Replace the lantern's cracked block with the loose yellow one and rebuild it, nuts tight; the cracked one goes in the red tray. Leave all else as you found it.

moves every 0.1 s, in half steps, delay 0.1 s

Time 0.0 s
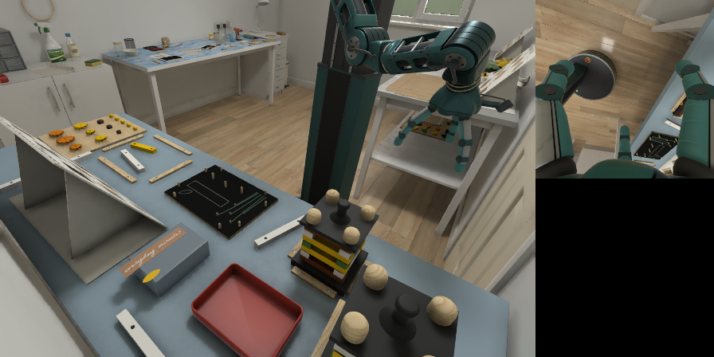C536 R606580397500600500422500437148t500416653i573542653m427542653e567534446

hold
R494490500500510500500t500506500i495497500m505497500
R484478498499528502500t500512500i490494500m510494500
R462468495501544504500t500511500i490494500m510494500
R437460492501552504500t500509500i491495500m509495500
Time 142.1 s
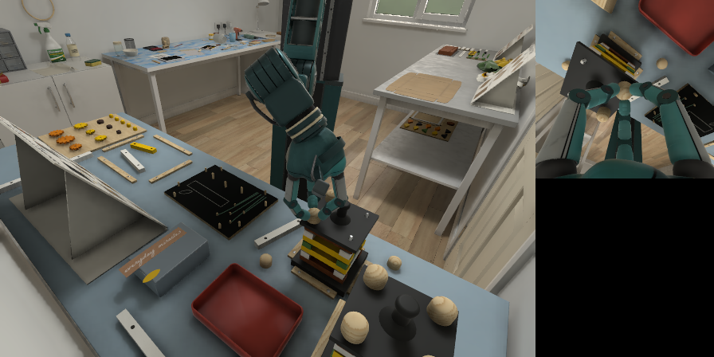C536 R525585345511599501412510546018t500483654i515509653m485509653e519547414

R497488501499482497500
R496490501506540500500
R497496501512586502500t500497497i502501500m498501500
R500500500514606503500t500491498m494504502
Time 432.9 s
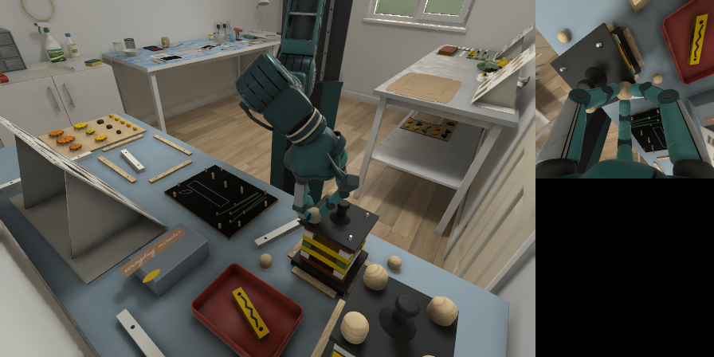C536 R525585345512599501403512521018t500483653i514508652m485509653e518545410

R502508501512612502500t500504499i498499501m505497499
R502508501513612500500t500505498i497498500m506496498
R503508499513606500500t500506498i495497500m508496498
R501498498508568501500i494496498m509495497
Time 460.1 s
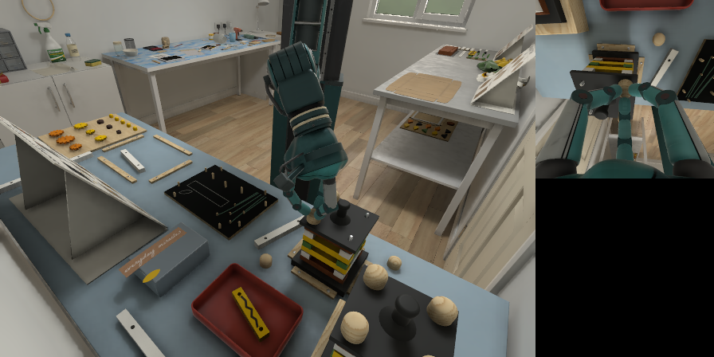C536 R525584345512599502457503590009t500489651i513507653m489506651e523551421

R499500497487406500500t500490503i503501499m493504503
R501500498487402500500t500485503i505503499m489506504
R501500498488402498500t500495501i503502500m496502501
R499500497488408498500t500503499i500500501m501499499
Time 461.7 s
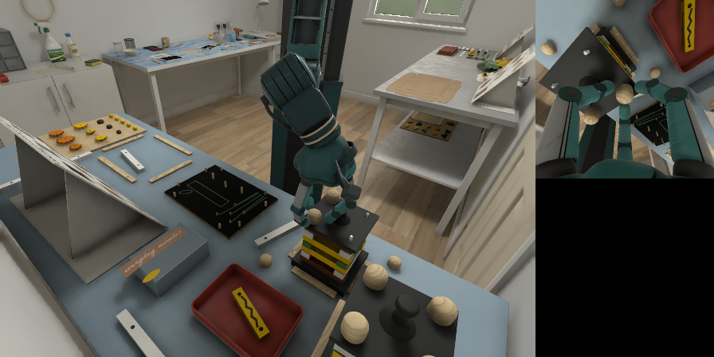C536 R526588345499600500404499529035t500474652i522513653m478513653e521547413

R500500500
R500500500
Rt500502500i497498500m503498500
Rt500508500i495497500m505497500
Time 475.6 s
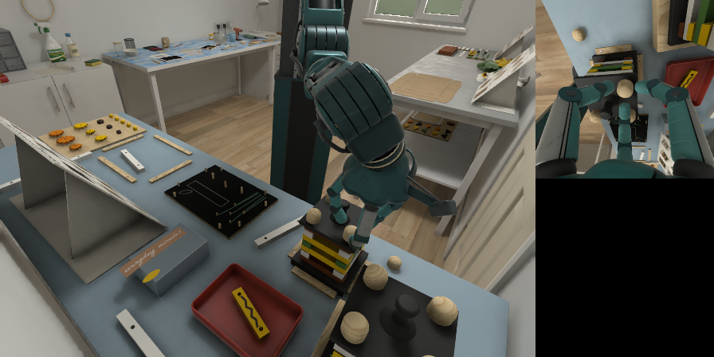C536 R541583333499599512403502475035t500474652i523513652m478513652e527527387

hold
hold
hold
hold
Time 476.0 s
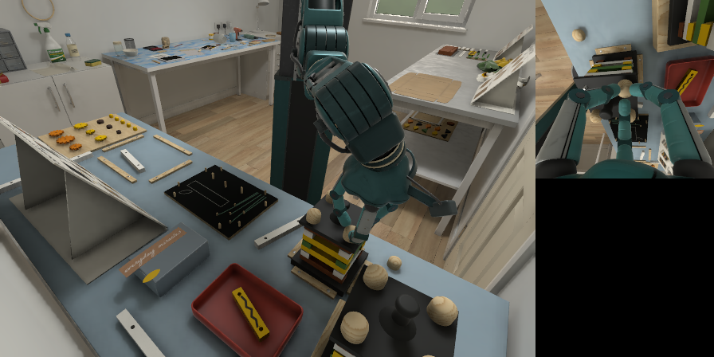C536 R541583333499599512403502476016t500484652i514508652m486508653e527527388

hold
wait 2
R499510502
R499518502500508500500
R500514500500546506500
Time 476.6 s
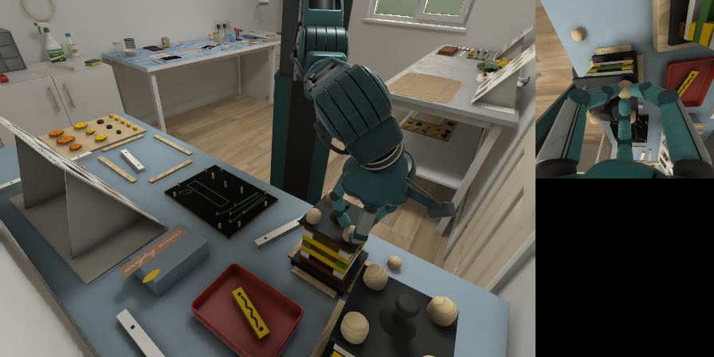C536 R541584333499599512403502476016t500484652i514508652m486508652e527527388

R499508502500586513500i500500501m502499500
R499508502500606513500t500502500m504498499
R501508503498612512500i499500501m505497499
R501508503497614514500t500503500m507496499
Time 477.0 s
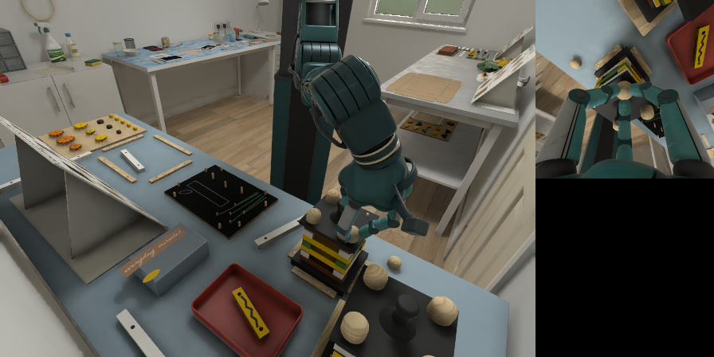C536 R540584333498599513408494538018t500483653i514508653m485509653e527536396

R501506503498606512500t500503499i498499500m508495497
R502498501499566508500t500503499i496498499m509495496
R501492498499516502500
R499492497501458496500t500500499i498499498m498501500
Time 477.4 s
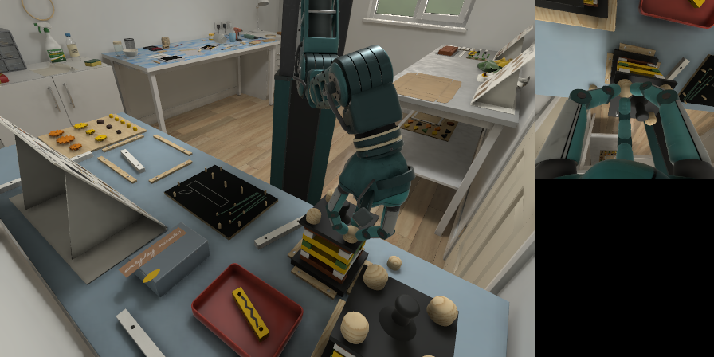C536 R541584333499599512446489583013t500485653i515508654m489506652e530542404

R499496497502414490500t500498500i498499497m494504501
R499500497500394487500i500500497m490506502
R501500498501390485500i501501500m496502501
R501498498501390485500m501500500
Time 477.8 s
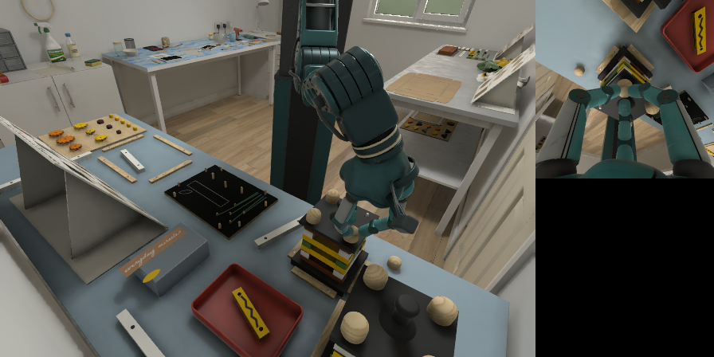C536 R540583333498599512411493544015t500484652i512507651m485509653e528538398

R500500500501396485500
R500508500502436490500i500500501m503498499
R501516503501484498500m502499500
R499514502500542506500
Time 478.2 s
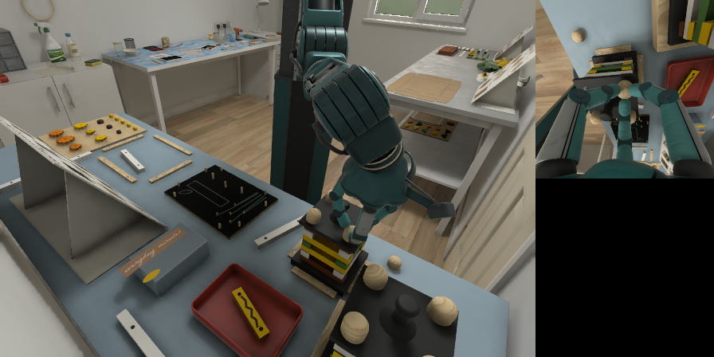C536 R541584333499599512403502476016t500484652i514508652m485509653e527527388

R499508502500588513500t500501500m503499500
R499508502500610513500m504498499
R502508501497614514500t500503500m506497498
R502508501497614514500t500504500i497498499m507496497
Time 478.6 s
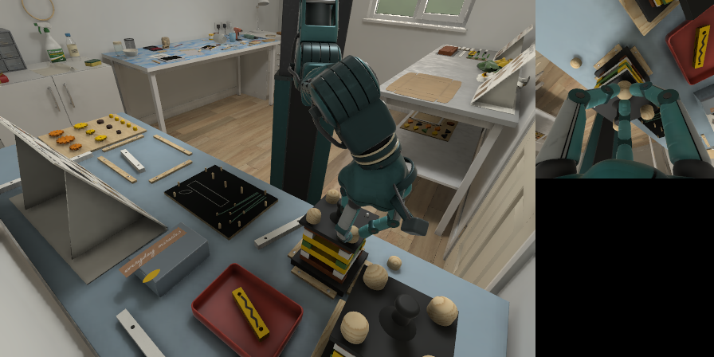C536 R540585333499599513408494538018t500483653i515509653m485509653e527536396

R500506500498606512500t500504500i496498499m508495496
R500498500499566508500i494497498
R501490498499518504500
R501492498499460496500t500500498i499499499m499501500
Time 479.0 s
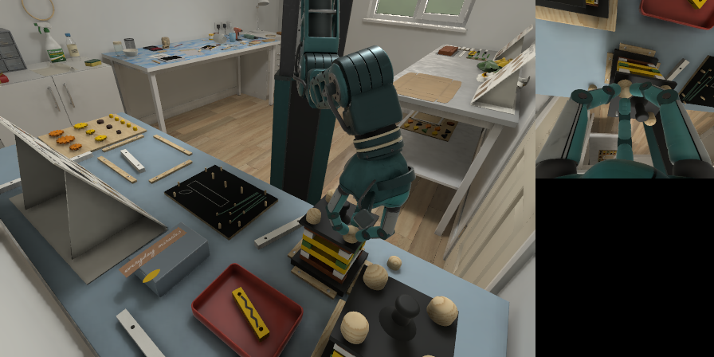C536 R541584333499599513445489583013t500485653i514508653m488507652e530542404

R498496499502414490500t500498498m495503502
R498500499501394485500t500497499i502501499m492505503
R499500497501392485500t500499500i502501500m497502501
R501498498501390485500t500500501m501500500
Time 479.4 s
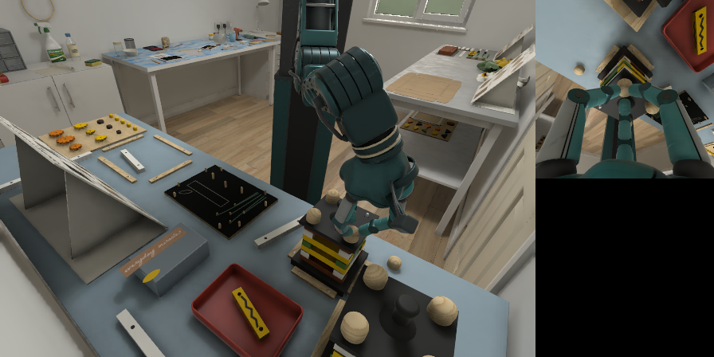C536 R540583333498599512406494534017t500484651i513508652m484509653e528538398

R501500498501398485500i500500501
R500508500501436492500
R502516501501484498500
R499514502500542506500
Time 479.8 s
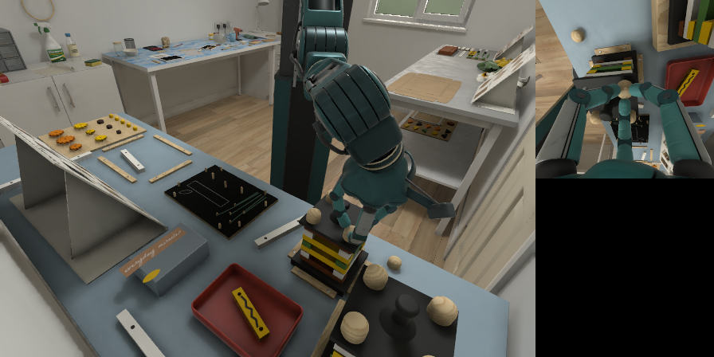C536 R541584333498599512403501476016t500484652i514508653m485508653e527528388

R499510502498588512500m502499499
R499508502498610512500i499499500m504498499
R499508502500614513500t500502500i498499499m505497498
R500508500499614515500i497498499m506496498
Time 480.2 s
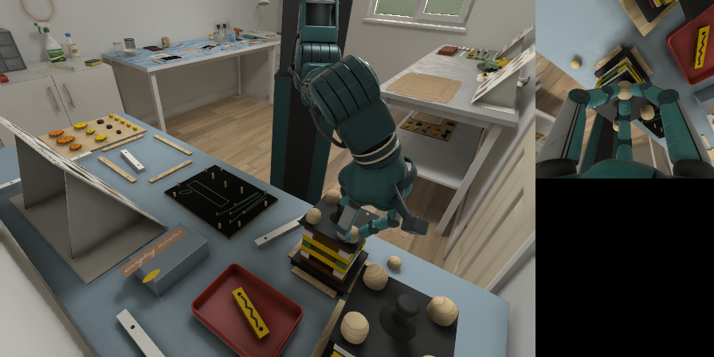C536 R540585333498599512404495528018t500484653i515509653m485509653e527536396

R502506501497606514500i495497498m507496497
R502498501497568508500t500502500m508496497
R501490498499518502500
R501492498499460496500t500501499i499500499m499501500
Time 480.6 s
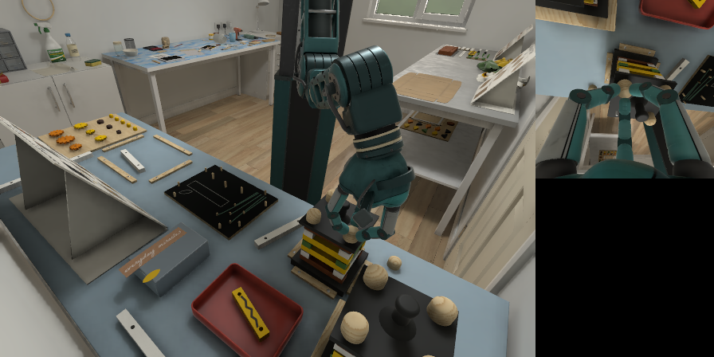C536 R540584333499599512445489583014t500484653i514508653m488507652e530542404

R499498497500414489500i501501500m495503501
R499500497500394487500i504502501m491505503
R499498497501390485500t500499500m497502501
R501498498501390485500i501501500m501500500
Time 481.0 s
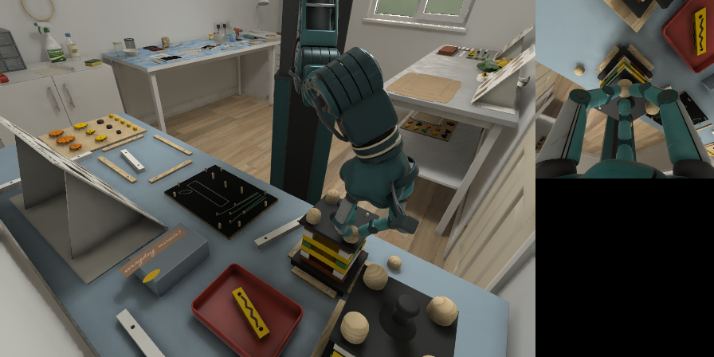C536 R540583333498599512406494534017t500485652i514508652m484509653e528538398

R501498498501398485500i499500500
R501498498501436492500
hold
hold
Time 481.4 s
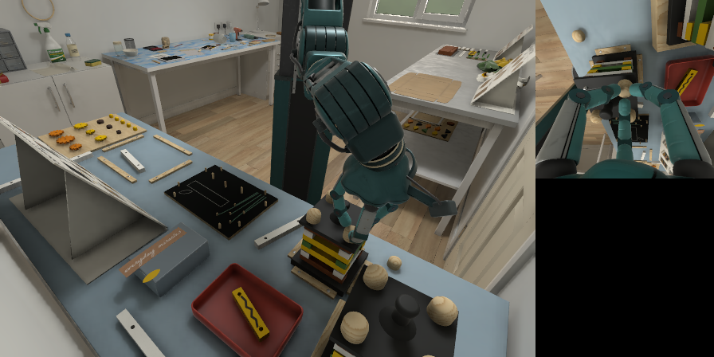C536 R541583333499599512403502475016t500484652i514508652m486508653e527527388

hold
R500500500500500500500
R500502500
R499510502
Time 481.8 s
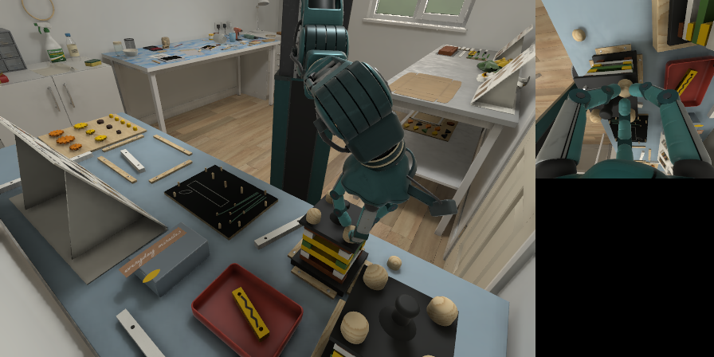C536 R541583333499599512403502475016t500484652i514508652m486508653e527527387

R499518504500508500500
R499514502500546506500
R499510502500588513500m502499499
R499508502500608513500t500501500i499499500m503498499
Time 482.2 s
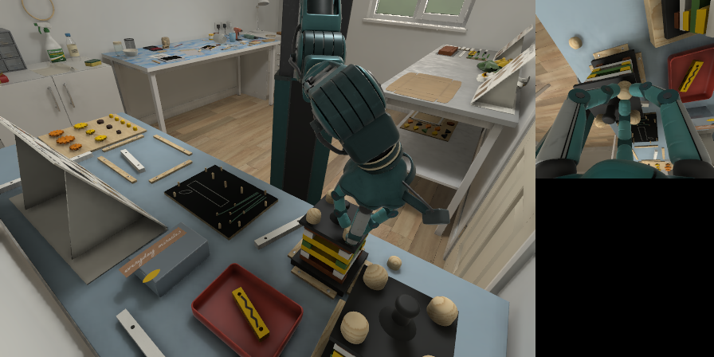C536 R540585333498599512400498498017t500483652i514508652m485509653e527530390

R499508502498612512500t500502500i498499500m504498498
R501508503499614515500t500503501i497498500m505497499
R501506503500604513500m506496498
R502498501499566508500t500503500i495497498m507496498
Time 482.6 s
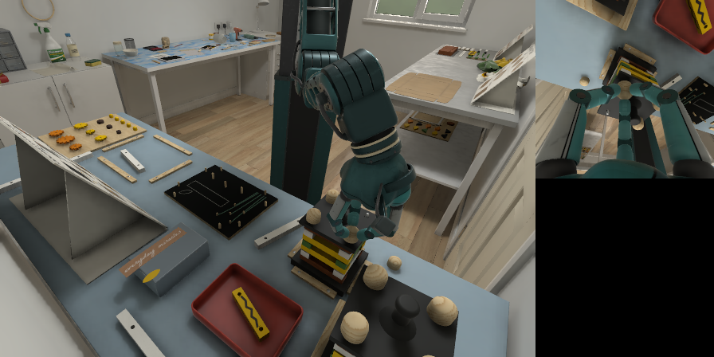C536 R540584333499599512431490572017t500484653i515509654m485508653e529540402

R500492500499518504500
R500494500499458496500t500500499i499499499m499501500
R498498499502412490500t500498498i501501499m495503501
R499500497502394488500t500496497i503502499
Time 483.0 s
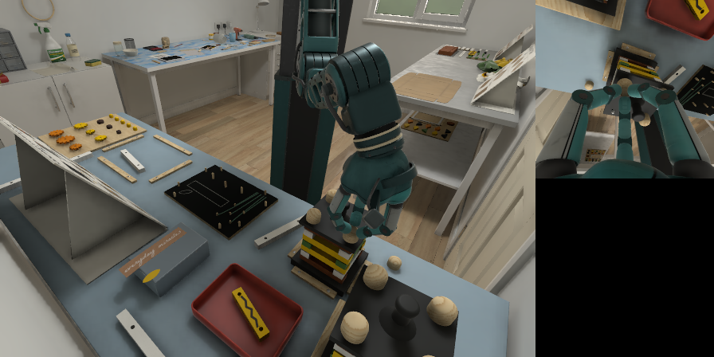C536 R541583333498599512428490569011t500485653i512507652m489506652e529542403

R499498497501390485500t500499499i502501499m498501500
R501498498501390485500t500500501i501501501
R501500498501396485500i500500501
R502508501502436490500m501499500
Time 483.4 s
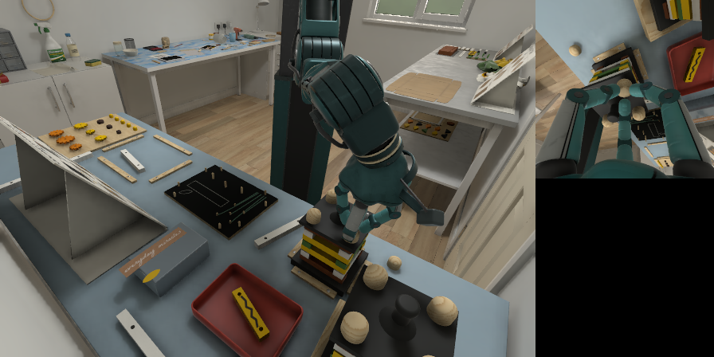C536 R540583333498599512400499494017t500483652i515508652m485509652e527533393

R501516503501486498500
R499514502500542506500
R499508502500588513500t500501500i499499500m502499500
R499508502500608513500t500502500m503498499
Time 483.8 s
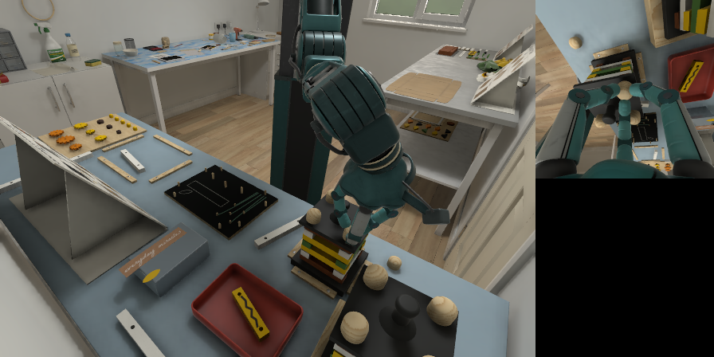C536 R540585333498599512400499498018t500483653i515509652m485509653e527530390

R499508502498612512500t500503500i497498500m504498499
R499508502499614515500i495497500m505497499
R499506502499606515500t500503500i494497499m506496498
R500498500497568508500t500503499i493496498m507496497
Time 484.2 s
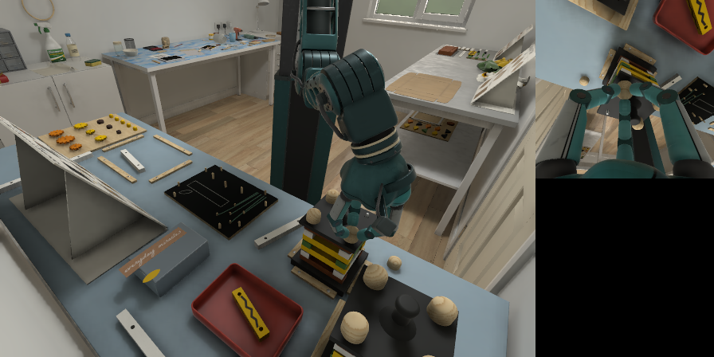C536 R540585333499599513431490571017t500484653i515509654m485508653e529540401

R501492498499518502500
R501492498501460496500t500500499i500500498m500500499
R501496498502414490500t500499499i502501497m496502500
R501500498500394487500i505503497m495503501
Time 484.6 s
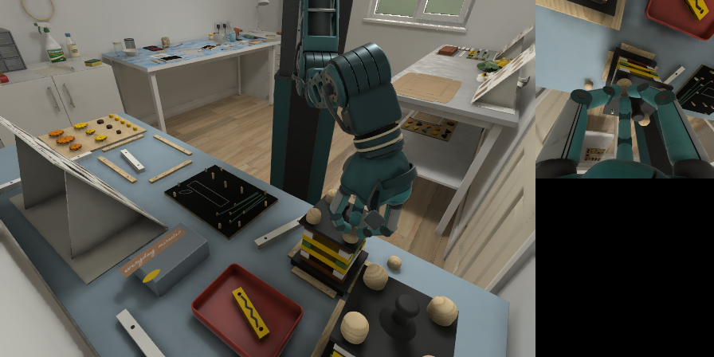C536 R540583333498599513428490569011t500485652i512507652m489506651e529541403

R499500497499390485500t500499500i503501500m498501501
R498498499501390485500i501500502
R500500500501398485500
R502508501502436490500
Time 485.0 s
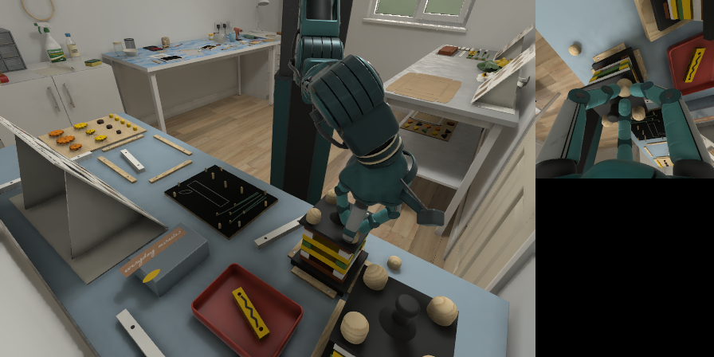C536 R540583333498599512400499494017t500484652i515509652m486508653e527532392

R502516501501484498500
R500514500500544506500
R499508502498590512500t500501501i498499500m502499500
R499508502499608515500m504498499
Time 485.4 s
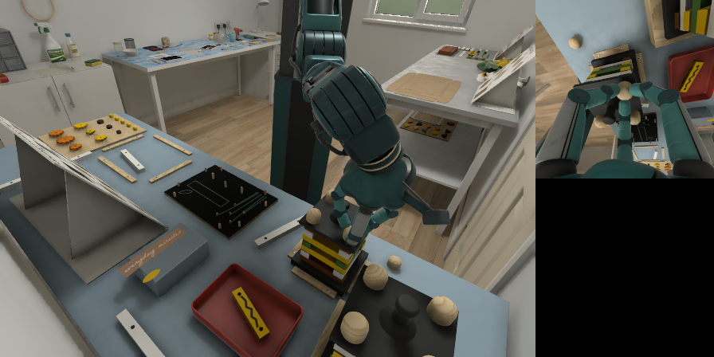C536 R540585333498599512400499498018t500483652i515509653m484509653e527530390

R499508502500612513500t500503500i496498499m505497498
R499508502498614512500t500503500i494497498m506496497
R499506502497608514500t500503499i493496497m507496496
R500498500498568510500t500504499i492495496m508495496
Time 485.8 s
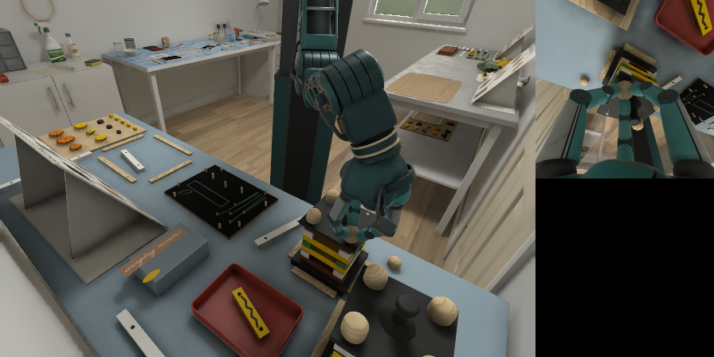C536 R540585333499599512430490571017t500484653i515509653m485509653e528540401

R500492500499518502500
R501492498499460496500t500500499i501500500m499501501
R501496498502414490500t500498499m495503503
R499500497501394485500t500496499i506503502m492505504
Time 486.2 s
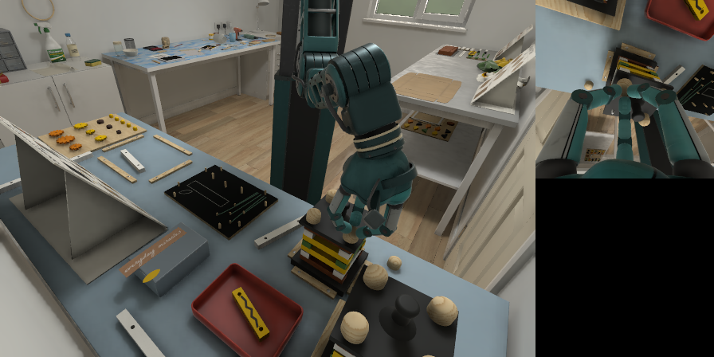C536 R540583333498599512435490575009t500486653i511507652m490506651e529542403

R499500497501390485500t500499500i503502501m497502501
R501498498501390485500i501500500m500500499
R501498498501398485500i499499500m502499499
R500498500502436490500m502499499
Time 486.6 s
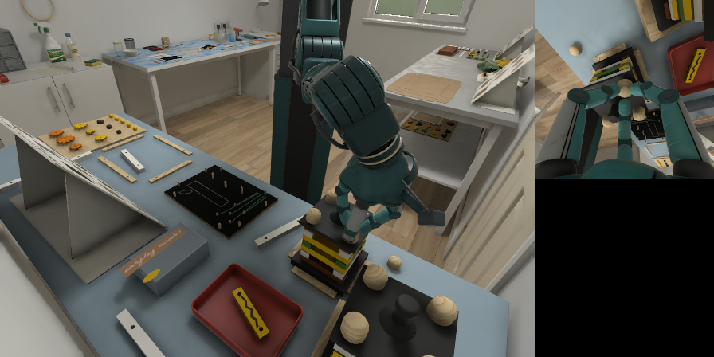C536 R540583333498599512400499494018t500483652i515509653m485509653e527532392

hold
R500500500500498500500
hold
R500502500
